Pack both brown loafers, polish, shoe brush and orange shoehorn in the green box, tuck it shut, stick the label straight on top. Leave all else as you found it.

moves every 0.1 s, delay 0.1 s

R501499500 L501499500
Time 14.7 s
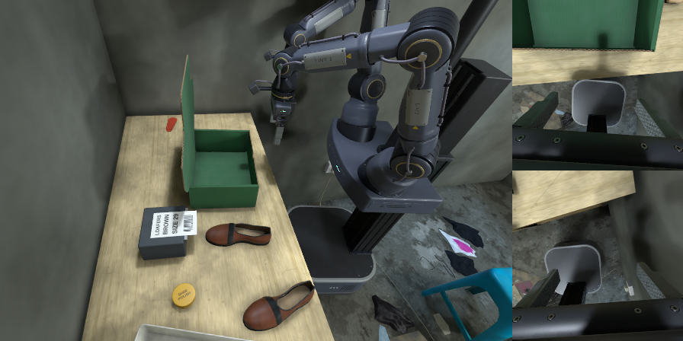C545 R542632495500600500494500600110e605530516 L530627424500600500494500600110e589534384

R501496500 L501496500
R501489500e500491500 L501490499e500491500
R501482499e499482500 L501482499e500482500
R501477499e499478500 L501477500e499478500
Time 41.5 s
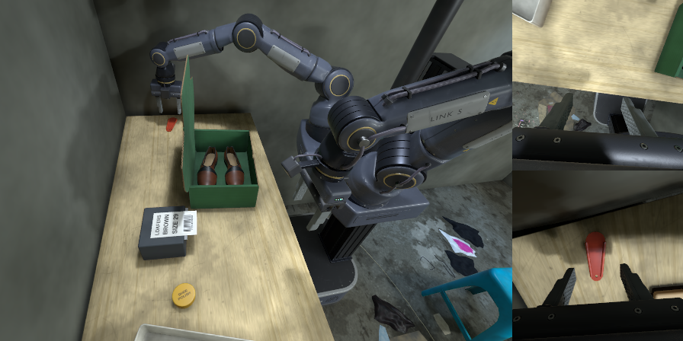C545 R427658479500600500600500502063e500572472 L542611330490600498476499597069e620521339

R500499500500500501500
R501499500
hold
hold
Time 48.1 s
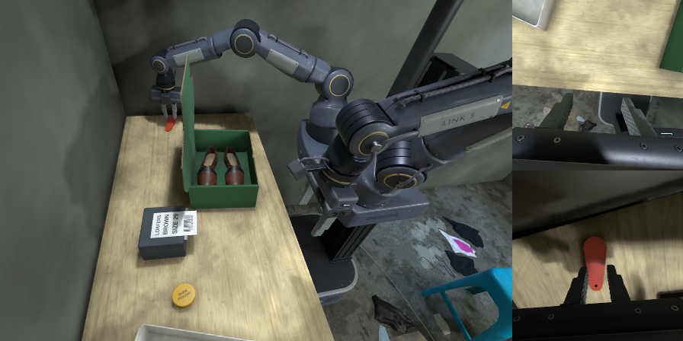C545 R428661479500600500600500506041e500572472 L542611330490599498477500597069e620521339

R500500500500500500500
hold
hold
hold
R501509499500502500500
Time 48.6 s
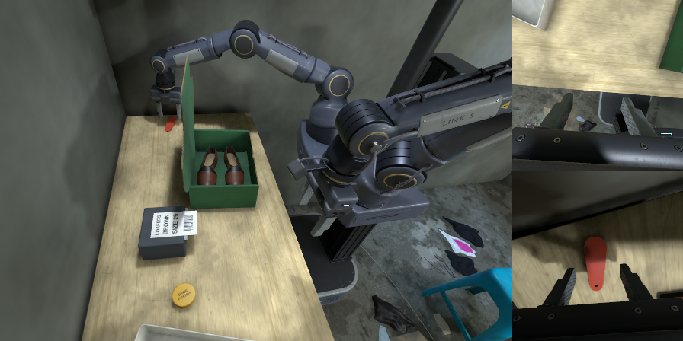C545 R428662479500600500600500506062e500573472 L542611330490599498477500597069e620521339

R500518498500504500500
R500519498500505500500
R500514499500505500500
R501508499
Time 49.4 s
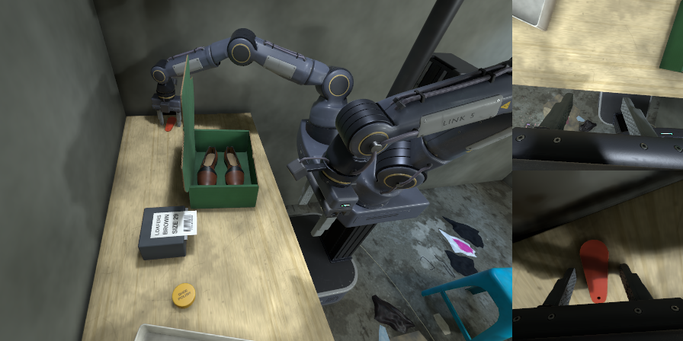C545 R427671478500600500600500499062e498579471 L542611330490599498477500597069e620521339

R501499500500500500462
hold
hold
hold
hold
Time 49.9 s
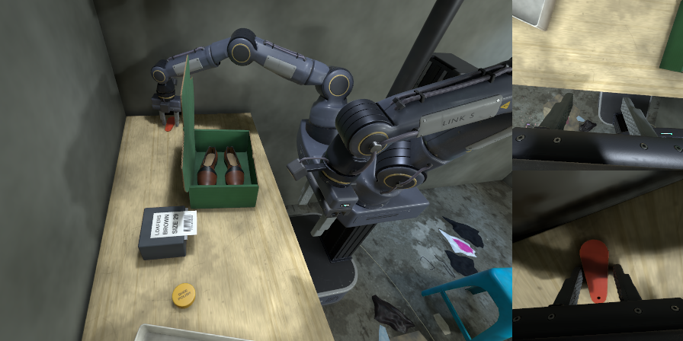C545 R427671478500600500600500499034e498579471 L542611330490599498477500597069e620521339

hold
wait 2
R501481500500498501500
R501462500500496501500
R502450500500491500500
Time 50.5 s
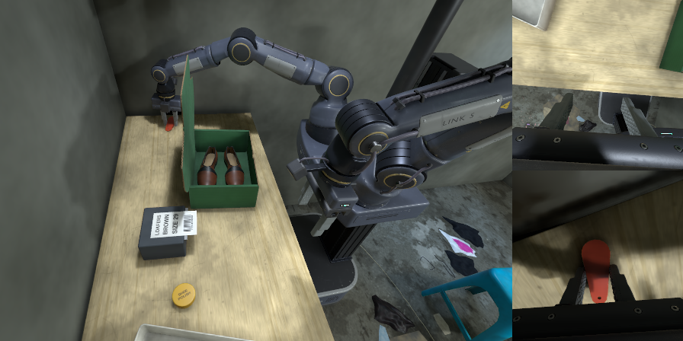C545 R427665478499600500600501501033e500573471 L542611330490599498477500597069e620521339

R503448500500485499500
R502446500500482500500
R502447501500481500500
R505451502500481499500
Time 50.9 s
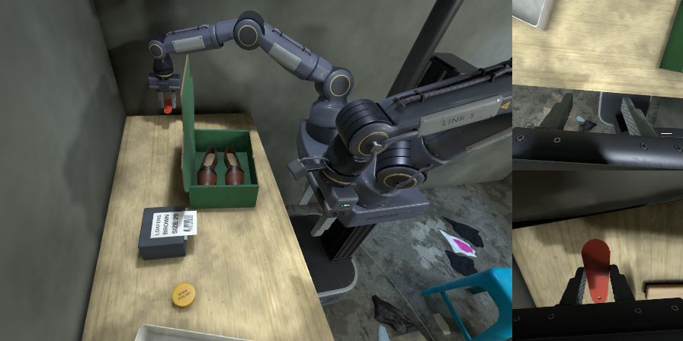C545 R428643478499600500597501523033e504562473 L542611330490599498477500597069e620521339

R511456504501481499500
R523469508501481500500
R537483511500481500500
R547494510500482500500
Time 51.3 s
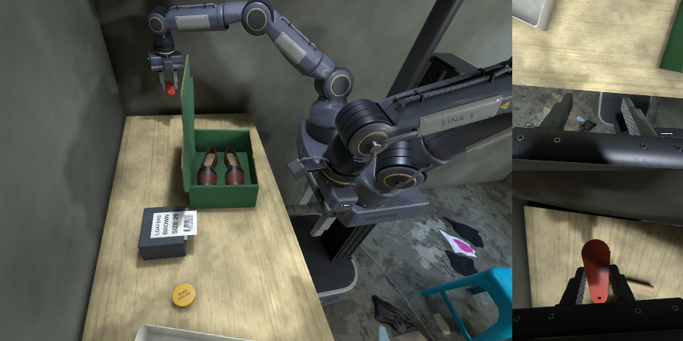C545 R434627481500600501587500550033e513548475 L542611330490599498477500597069e620521339

R552498507500482500500
R553500503500481499500
R552500500500481499500
R547500492500481499500
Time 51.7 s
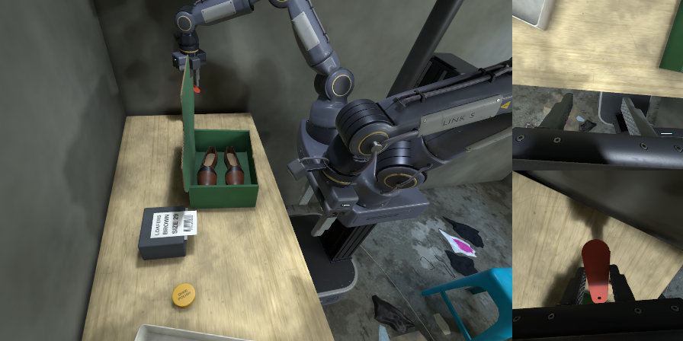C545 R456626482499600501569500572033e529532481 L542611330490599498477500597069e619521339

R543500485500481499500
R535500476500482499500
R529500467500482500500
R523500459500481500500
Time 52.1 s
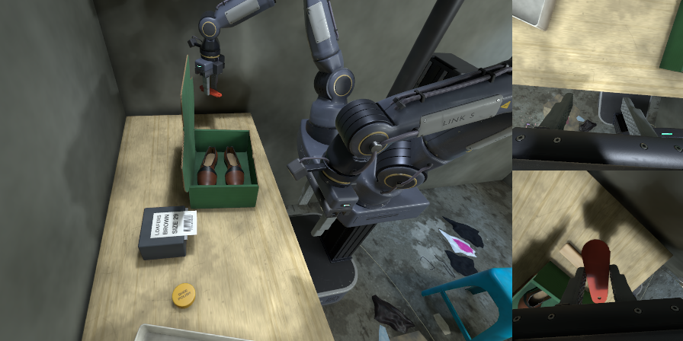C545 R473627474500600501546500589033e540526482 L542611330490599498476500597069e619521339

R518502453500481499500
R515505451500481500500
R515510452500482500500
R514516455500482500500
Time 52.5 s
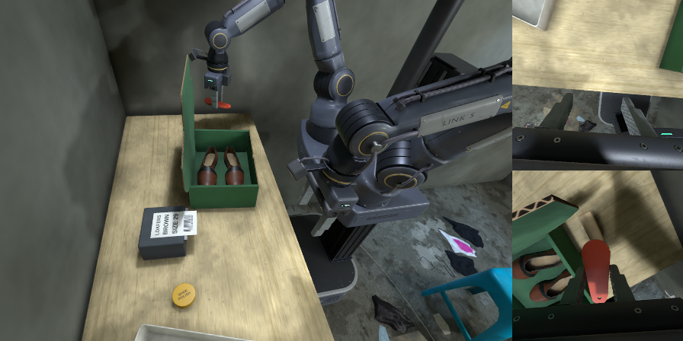C545 R480628453499600501519499598033e539525476 L542611330490599498476500597069e619521339

R513521456500481500500
R513526456500481500500
R513526459499483500500
R508516476499490500500
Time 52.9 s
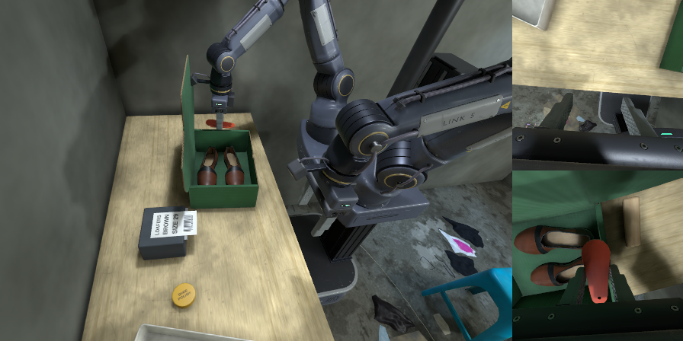C545 R485639433500600501491499600033e532529466 L542611329490599498477500597069e619521339

hold
hold
R501499502500500500500
R500501501
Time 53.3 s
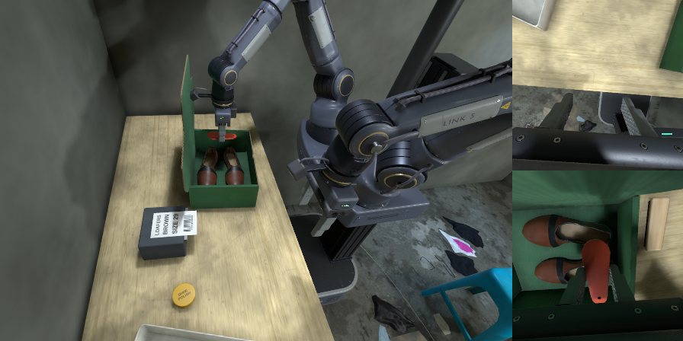C545 R486641429500600501485499599033e531530465 L542611330490599498477500597069e619521339

R499513501
R498526501
R499530501
R499527501
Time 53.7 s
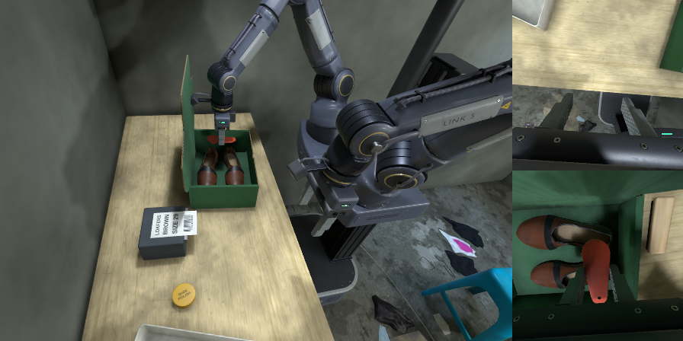C545 R485649430500600501485499599033e526534462 L542611329490599498476500597069e619521339

R500522501
R500516501
R501510501
R500506501500500500511
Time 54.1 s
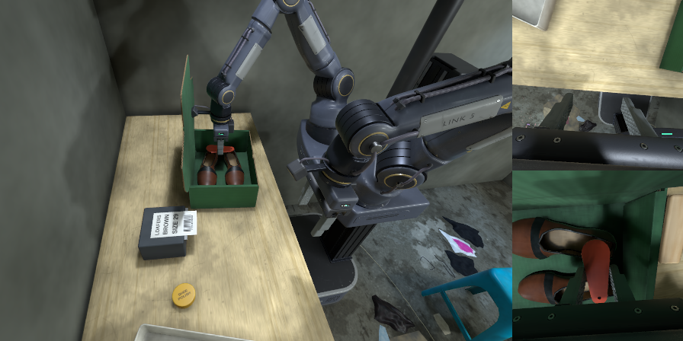C545 R485658430500600501485499599033e522538459 L542611329490599498477500597069e619521339

hold
hold
R501500500
hold
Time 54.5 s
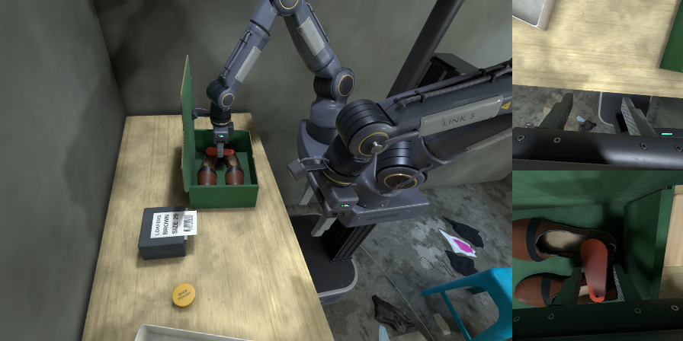C545 R484659430500600501485499599044e522538459 L542611329490599498477500597069e619521339

hold
hold
R501483501
R501466501
R500455502499500502500
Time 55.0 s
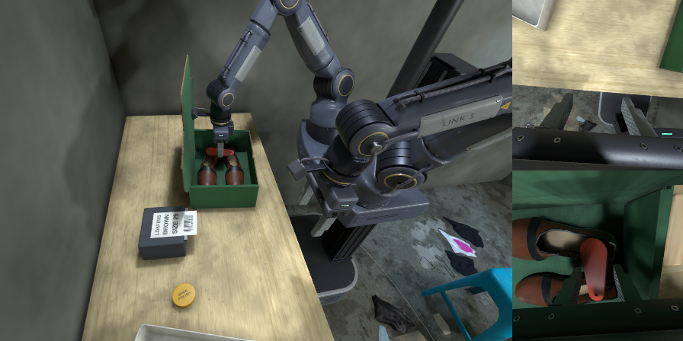C545 R484654430500600501485499599044e525534461 L542611329490599498477500597069e619521339

R498453505499501503500
R492462519499501505500
R485475535499501506518
R481492546498501506500
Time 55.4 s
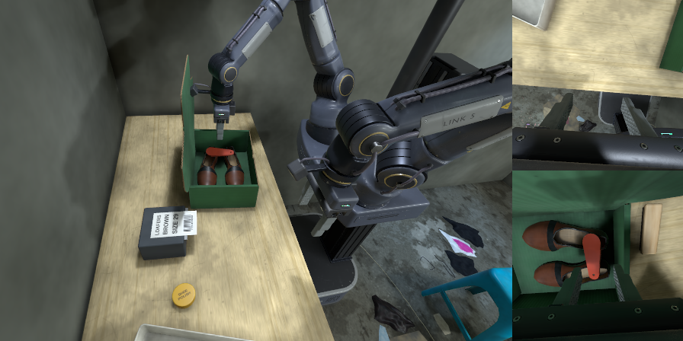C545 R482637435494600500486499599044e535527471 L542611329490599498477500597069e619521339

R480506547498501506500
R483522540499502506500
R487535532499502506500
R490544524499501505500
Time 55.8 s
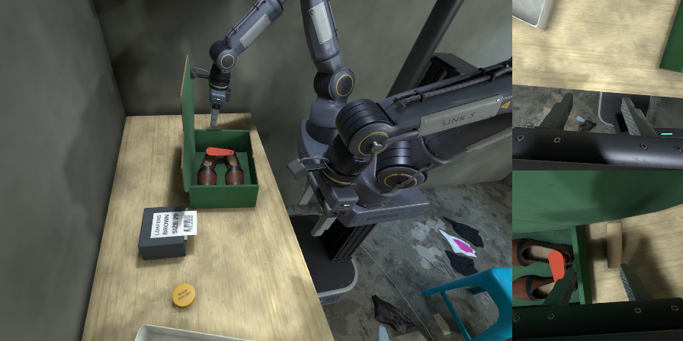C545 R474642454485599498488500599062e533529477 L542611330490599498476500597069e619521339

R492544517499501505500
R497528510
hold
R501499500500500501500
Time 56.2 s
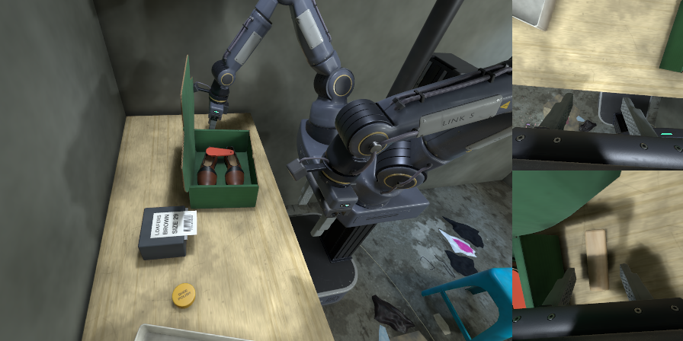C545 R472657460480598497489501599062e525535477 L542611330490599498476500597069e619521339

hold
hold
R498512500
R495523499501500500500
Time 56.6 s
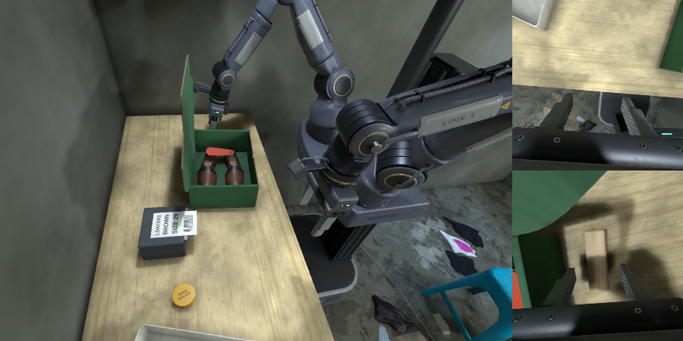C545 R472657460479598497489501599062e524536476 L542611330490599498477500597069e619521339

R495523499
R497516499501500501482
R499510500
R499507500
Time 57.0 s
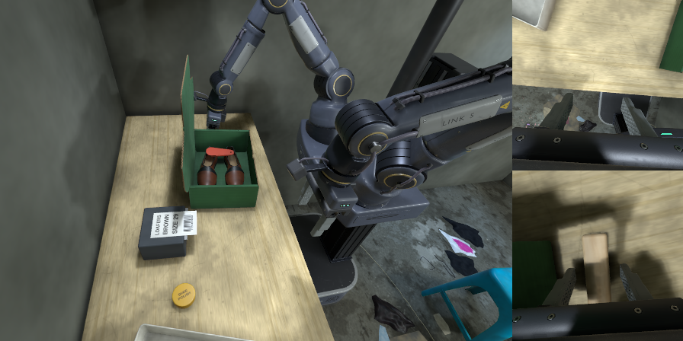C545 R470667459479598498489499599062e518541472 L542611330490599498476500597069e619521339

hold
hold
R501499500499500500480
hold
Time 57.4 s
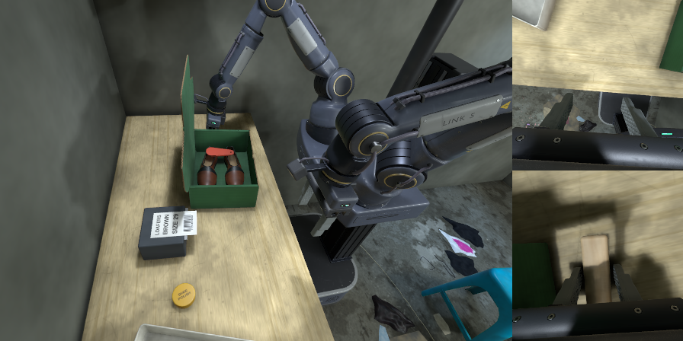C545 R469668459479598498489499599038e518542472 L542611330490599498477500597069e619521339

hold
hold
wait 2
R502482499
R503465496
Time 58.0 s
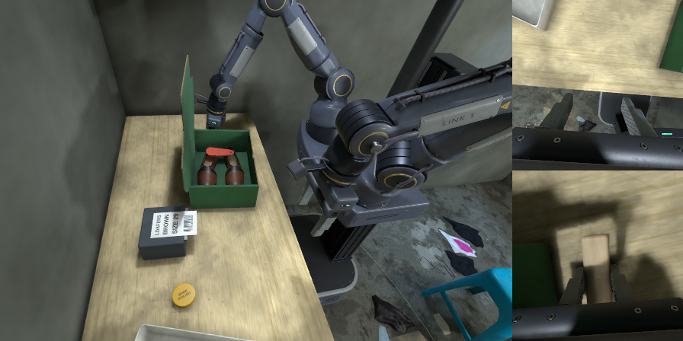C545 R469667459479598498489500599034e519540473 L542611330490599498476500597069e619521339

R506455489e527475508
R508452482500499500500e529475505
R511454477e529478500
R513457472e527482497
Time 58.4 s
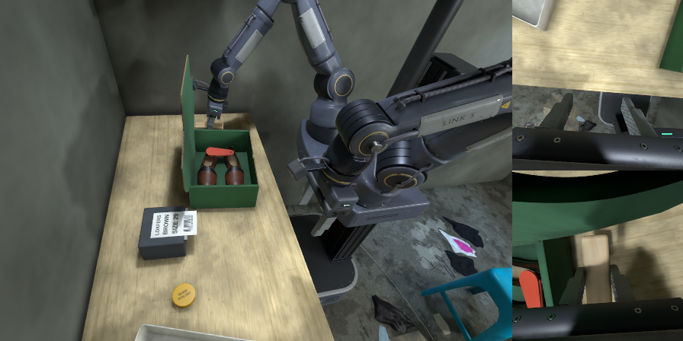C545 R472648454479598498488500599034e532529475 L542611330490599498477500597069e619521339

R516466465e521486492
R519476459500499500500
R520490455
R521500453
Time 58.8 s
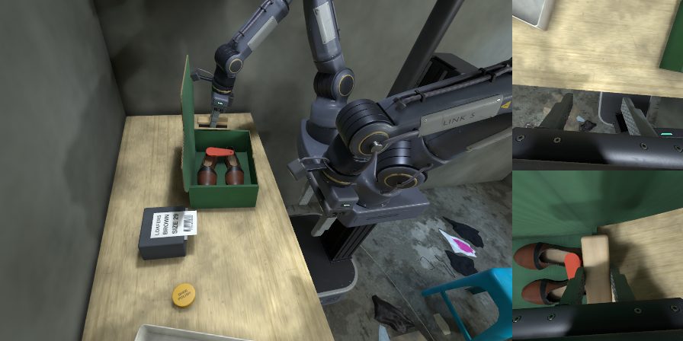C545 R478635437479598498488500599034e539525469 L542611330490599498476500597069e619521339

R522507453
R520509457
R513506473
hold
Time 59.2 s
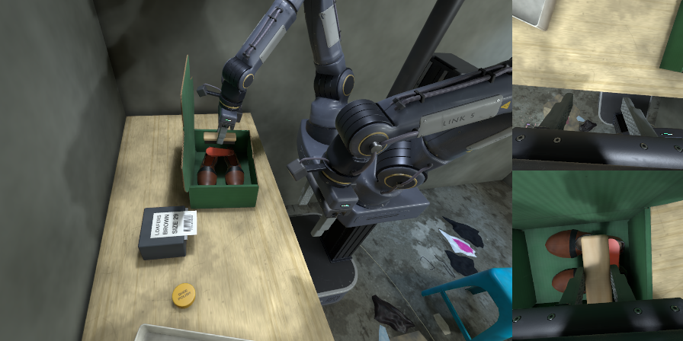C545 R486638417479598498487499599034e539526457 L542611329490599498477500597069e619521339

hold
hold
hold
hold
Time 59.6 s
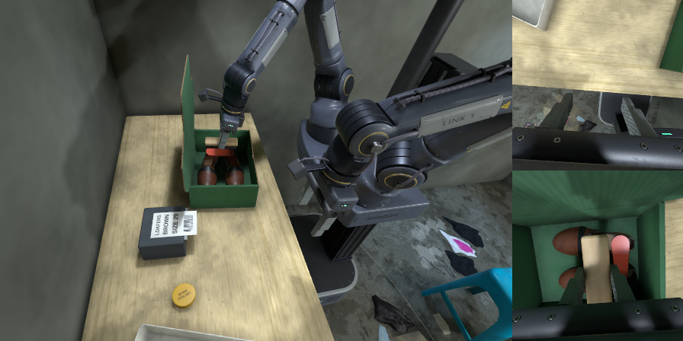C545 R486638417479598498487500599034e539526457 L542611329490599498476500597069e619521339

hold
R500499501
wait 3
R501514501
R500529501500499500500
R500533501
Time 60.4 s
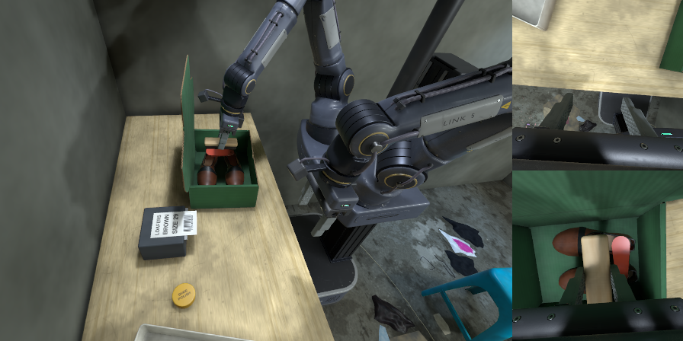C545 R486643417479598498487500599034e535528454 L542611329490599498476500597069e619521339

R500529501
R501523501
R501516501
R501511501
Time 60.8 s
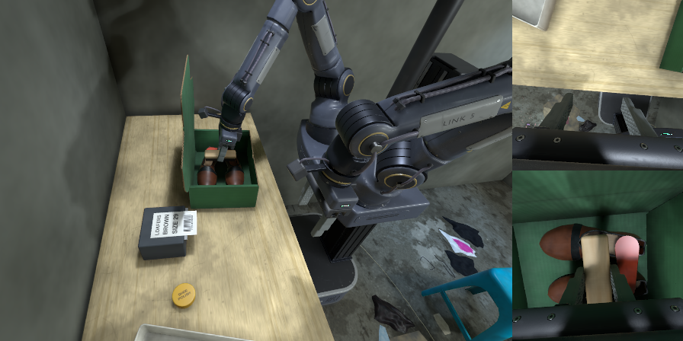C545 R486654417479598498487500599034e531533448 L542611329490599498477500597069e619521339

R501506501500500500511
R501502501
R501501501
hold
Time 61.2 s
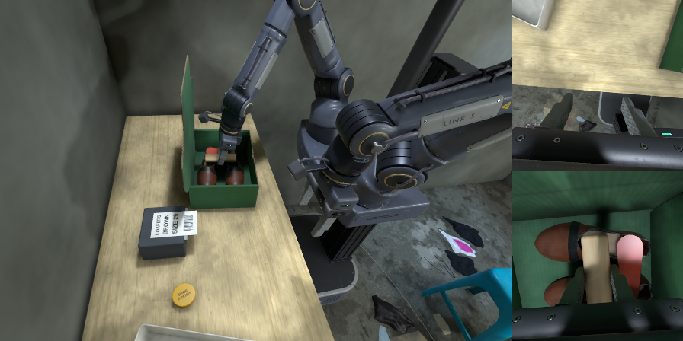C545 R486657417479598497486500599034e530534447 L542611329490599498477500597069e619521339

hold
hold
hold
hold
R502483501
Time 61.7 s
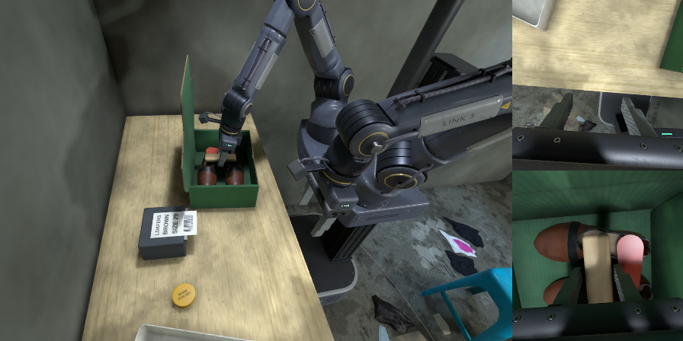C545 R486657417479598498487500599045e530534447 L542611329490599498477500597069e619521339

R503467501
R503457501
R501453501
R499450501
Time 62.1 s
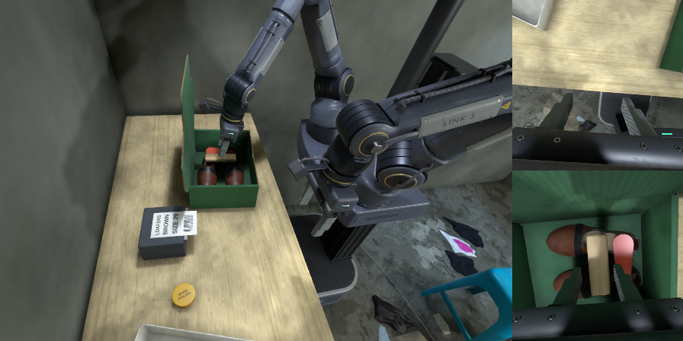C545 R486640417479598497486500599045e538526456 L542611329490599498477500597069e619521339

R499455500
R499471500
hold
hold
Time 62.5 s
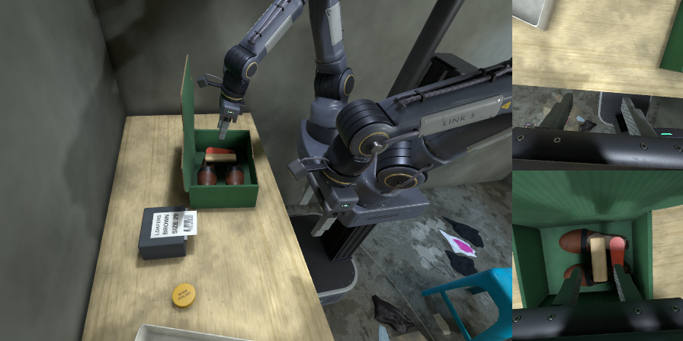C545 R486627417479598497486500599045e543523462 L542611329490599498476500597069e619521339

hold
hold
hold
B496499496
B484497485
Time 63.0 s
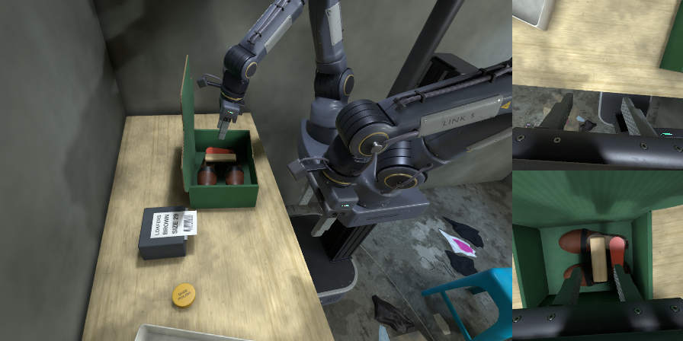C545 R486628417479598498487500599045e544523462 L542611330490600498477500597069e619521339

B469496473
B462495467
B467495470
B480497482
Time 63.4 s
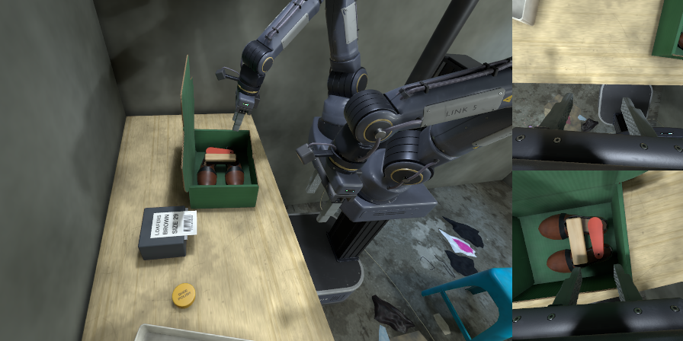C545 R501627433479598499496500600045e561522473 L549610341489599499485500599069e626521343

hold
hold
hold
hold
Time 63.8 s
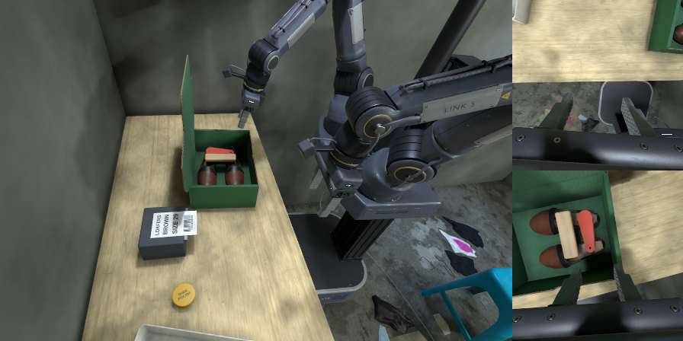C545 R501628434479598500497500600045e562523473 L548611342490600499486500599069e626521343

hold
hold
hold
R501499503500499500500 L498501499500501500500
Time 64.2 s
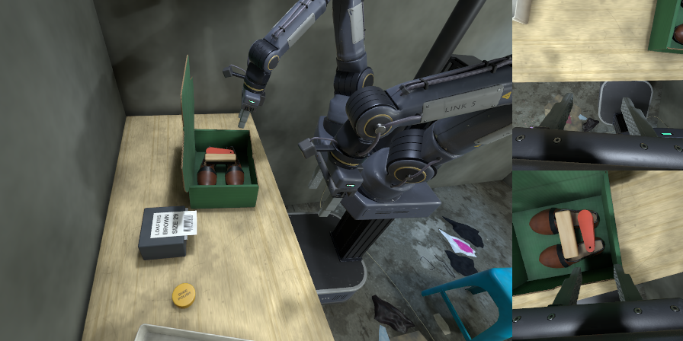C545 R501628434479598500497500600045e563523473 L548611342490599499486500599069e626521343

R502495513500492499500 L484511492500505499500
R503490524501485499500 L468521484500509499500
R503488529501483498500 L461526480499511499500
R504488530501482498500 L461526479499511499500
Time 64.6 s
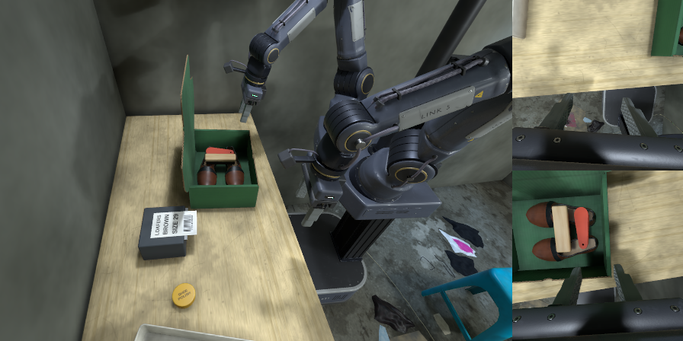C545 R502624443481598497479499598045e566522482 L537619336492600500498500600069e607518349

R505488530501481498500 L460527478499511499500
R505488529501482498500 L460527478499511499513
R505488530501482498500 L460527478500512499500
R505488530501481498500 L460527479500512499500
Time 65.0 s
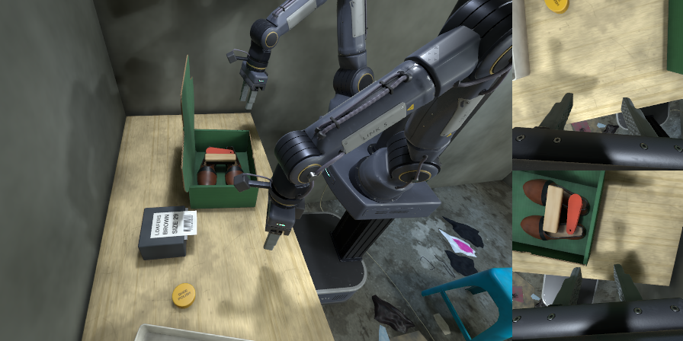C545 R504619455485599493453499588045e572521492 L519631327494600500515500599069e580525350

R504489529502481498500 L461526479499511499500
R504489529502482498500 L461526479499511499500
R504488530501482498500 L460526479500511499500
R504488530501482498500 L460526478500511499500
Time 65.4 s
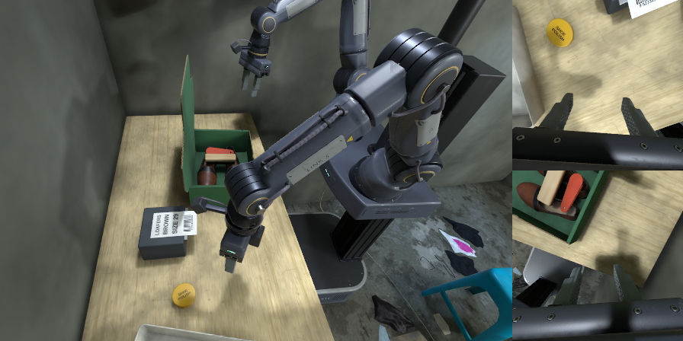C545 R506614468490599492430499572045e577520498 L501643318497600501531500595082e561539345

R504488530501482498500 L460526479499511499500
R505489528501482499500 L459527478499512499500
R504493518501489499500 L459527478499512499500
L464524480499510500500
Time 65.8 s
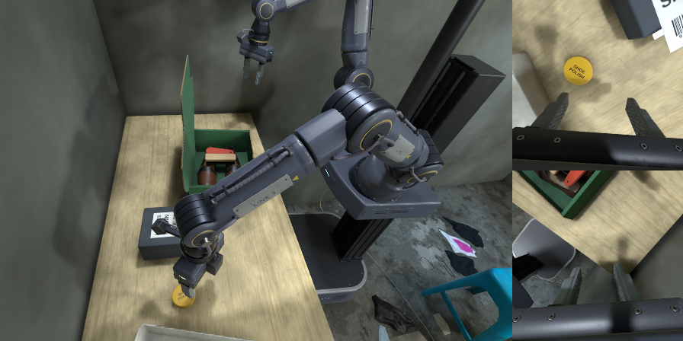C545 R508610479495599491416500554045e581520501 L483654309500600500547500588082e546560340

L477515488500506500500
L493504496
L500498500
hold
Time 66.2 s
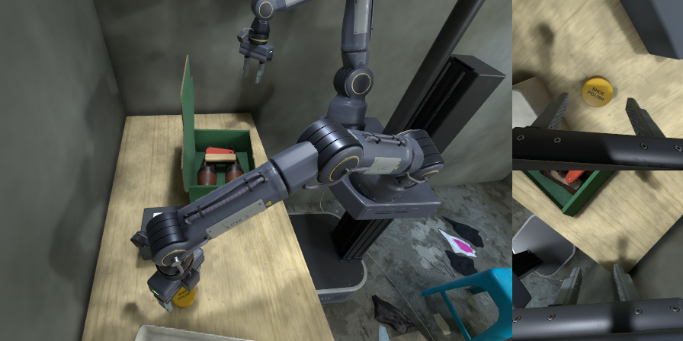C545 R508610479495599491416500554045e581520501 L477659306500600500552500585082e542570338

L501501500
L501511500
L501521501
L501522501499501501500
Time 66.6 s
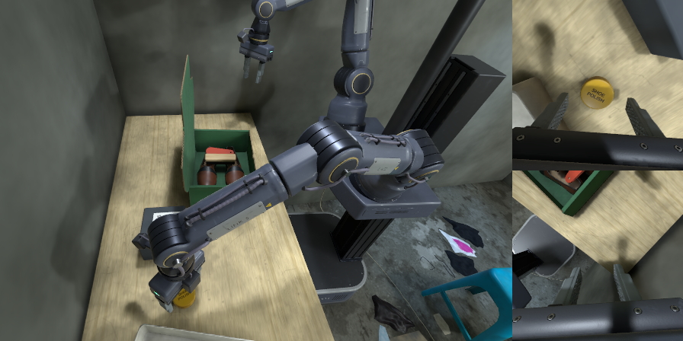C545 R508610479495599491416500554045e581520501 L477663306500600500552500586082e542573338

L501517501499501501482
L501511500
L501507500
hold
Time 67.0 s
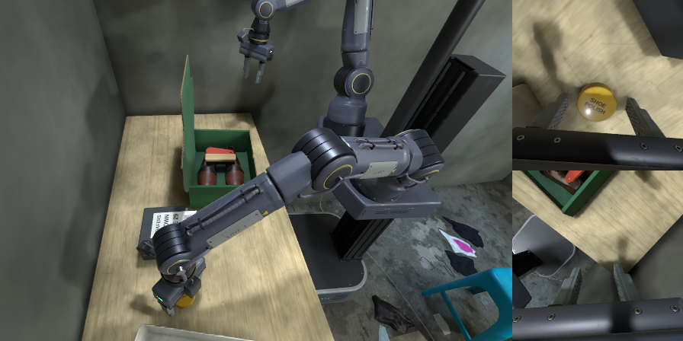C545 R508610479495599491416500554045e581520501 L477669306499600499553501585082e541576338

hold
L501499501500500500473
hold
hold
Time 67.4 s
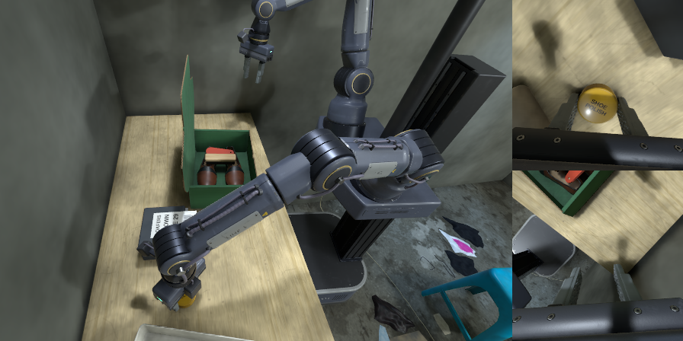C545 R508610479495599491416500554045e581520501 L477669307499600499553501585052e541576338

hold
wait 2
L502482503500501500500
L504466508500503500500
R501499501 L506457519500507500500
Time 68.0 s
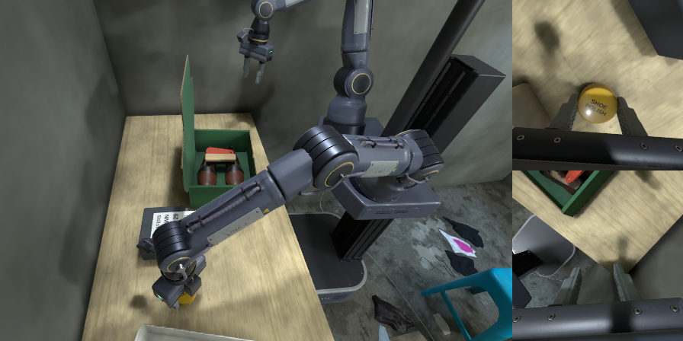C545 R508610479495600491416500554045e581520501 L477662308499600499554501584052e542570339

L510459530500511500500
L511460536500514500500
L513463537500514499500
L513467540501514499500
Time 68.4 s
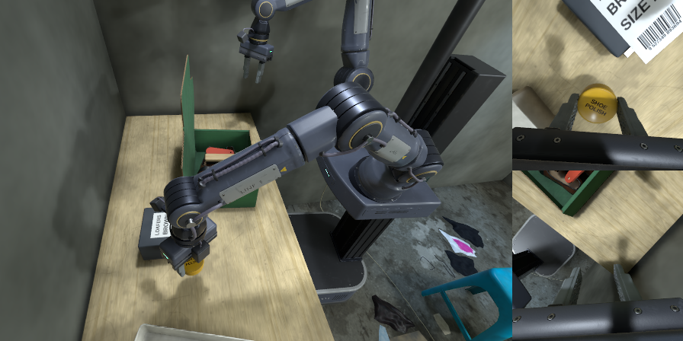C545 R508610479495599491416500554045e581520501 L482646322499600499569501572052e549552345

L514472543501515499500e515470520
L515478547500515499500e515473521
L515484550500515500500e515477518
L516490551500515500500
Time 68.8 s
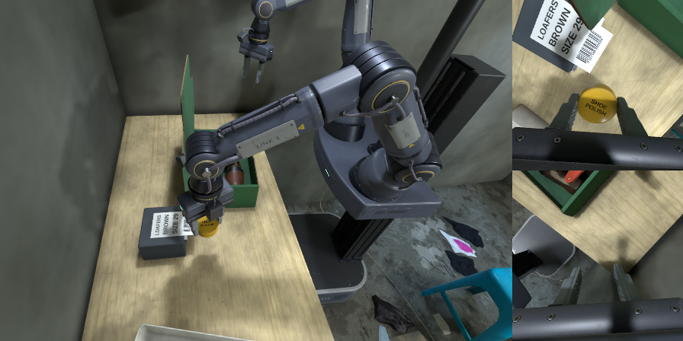C545 R508610479495599491416500554045e581520501 L488636342499600500583501555052e557539353

L516495552500514500500
L513498551500514500500
L510499551501514499500
L504500553501514499500
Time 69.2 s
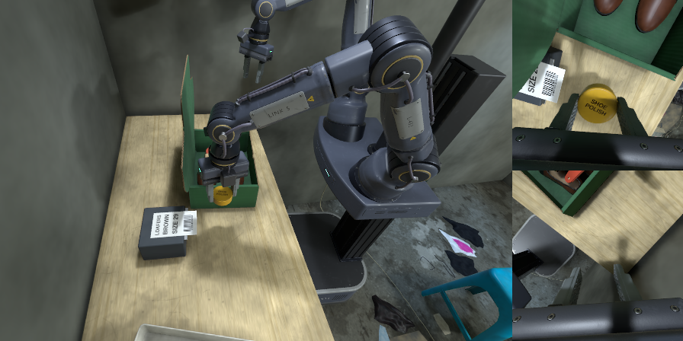C545 R508610479495599491416500554045e581520501 L495635364500600500593500536052e561534360

L497502552500514500500
L490509550500515500500
L487516544501514500500
L492512525
